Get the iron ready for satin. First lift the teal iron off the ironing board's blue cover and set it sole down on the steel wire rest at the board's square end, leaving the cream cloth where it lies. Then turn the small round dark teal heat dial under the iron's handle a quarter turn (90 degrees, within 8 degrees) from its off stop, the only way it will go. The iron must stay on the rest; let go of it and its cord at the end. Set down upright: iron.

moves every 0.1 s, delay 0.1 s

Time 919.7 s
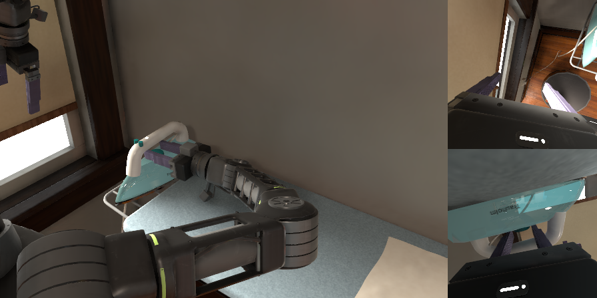C532 R451643480417509555445500417047e522607363 L379598465473594520576534444110e386521368

R498500498500482500500
R498500499500484500500
R499500498500489500500
hold
R499499499501499500500
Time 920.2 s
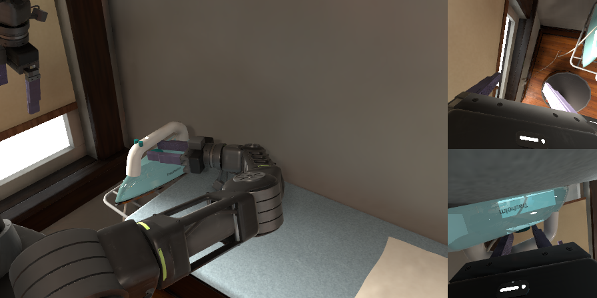C532 R451644480405509530469500405047e510607380 L379598465473594520576534444110e386521368

R499499499
hold
R499499499500500500487
hold
hold
hold
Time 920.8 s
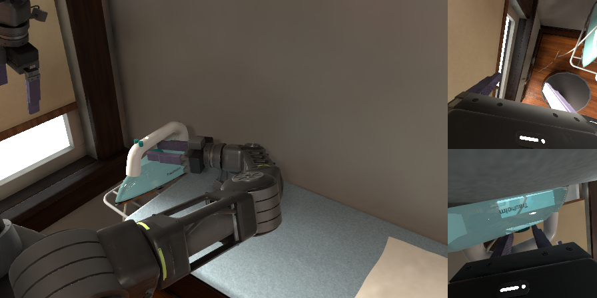C532 R451644480405509530470500405044e510608380 L379598465473594520576534444110e386521368

hold
hold
R500499500500503500500
R500499500500509500500
R501499501500514500500
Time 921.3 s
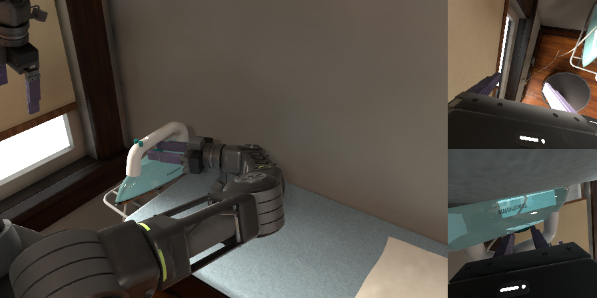C532 R451644480406508534466500406040e511607379 L379598465473594520576534444110e386521368

R501499500500516500500
R501499500500517500500
R501499500500517500500
R501500499499516500500
R500500500499516500500
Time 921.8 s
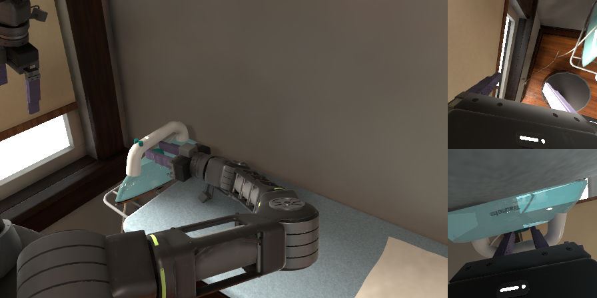C532 R451644481422508562437500422040e522608363 L379598465473594520576534444110e386521368

R500500499500517500500
R500500499500517500500
R500500499500515500500
R500500498500513500500
R500500498500510500500
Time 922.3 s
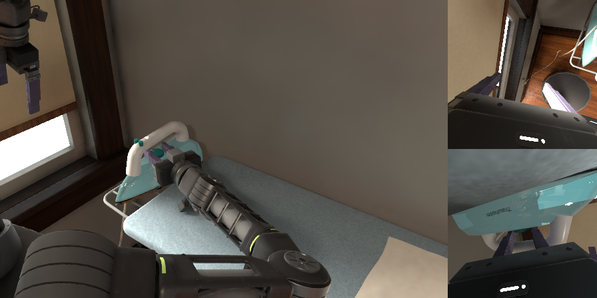C532 R452644481447509584416500446040e524622349 L379598465473594520576534444110e386521368

hold
hold
hold
R500499499500500500500
hold
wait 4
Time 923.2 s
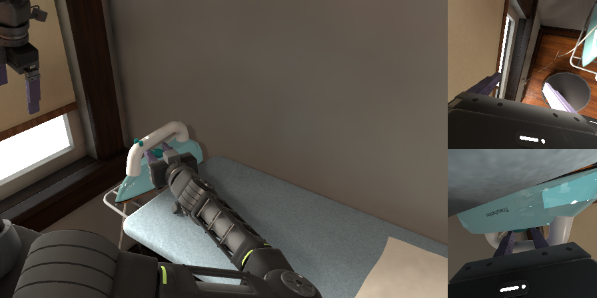C532 R452644481452509587412500452040e521630346 L379598465473594520576534444110e386521368

hold
hold
R500499499500500500514
R500499499500500500508
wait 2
R500499497500499500500
R505499488500496500500
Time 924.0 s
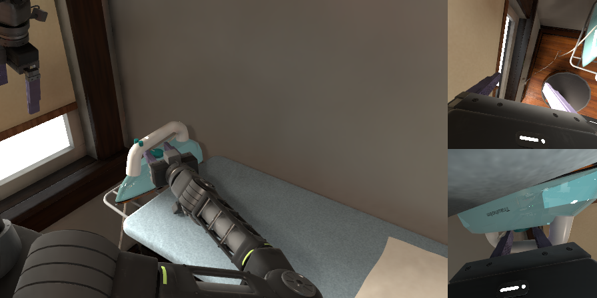C532 R452643481452509587412500452048e521629346 L379598465473594520576534444110e386521368

R512497477500494500504
R519490470500492500500
R524482468500491500509
R525477470500491500500
R523476473500492500503
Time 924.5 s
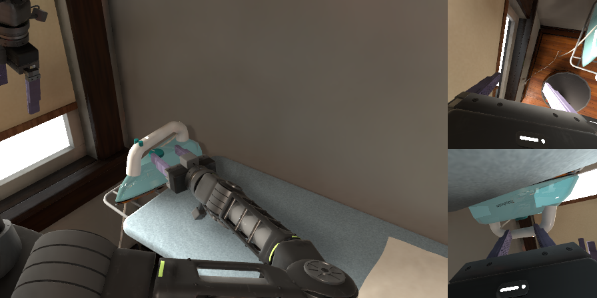C532 R462638467441509581419500441057e529614337 L379598465473594520576534444110e386521368

R518480479500494500500
R512485486500495500500
R506492494
hold
R499499499
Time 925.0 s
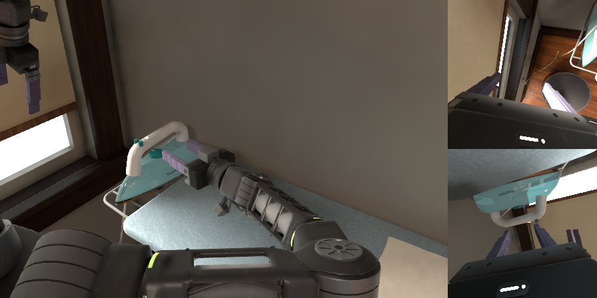C532 R470631460435509575424500435060e531597330 L379598465473594520576534444110e386521368

hold
hold
hold
hold
hold
hold
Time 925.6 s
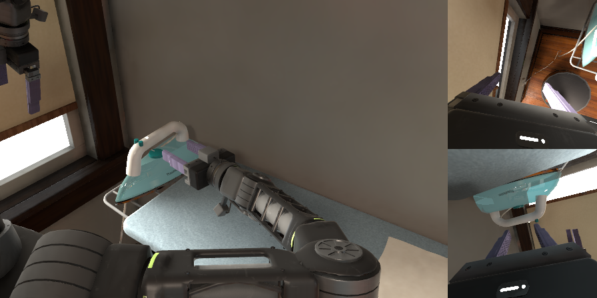C532 R470630459435509575424500434060e531597330 L379598465473594520576534444110e386521368

hold
hold
hold
hold
hold
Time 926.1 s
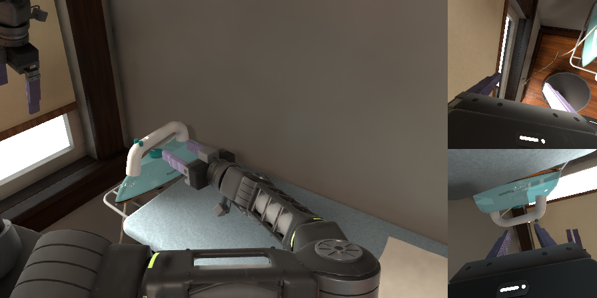C532 R470630459435509575424500434060e531597330 L379598465473594520576534444110e386521368

done
